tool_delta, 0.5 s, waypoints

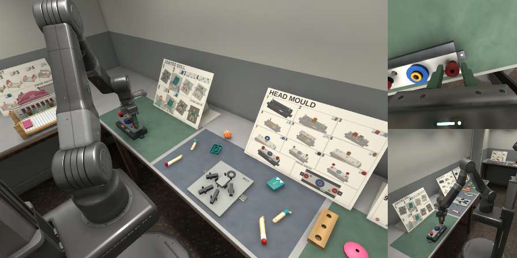R -371 604 888, 0 100 0, 54 0 -84, 38. Base. Camera 687, -7 60 79, 99 11 0

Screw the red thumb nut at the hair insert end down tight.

R500500500500500368500
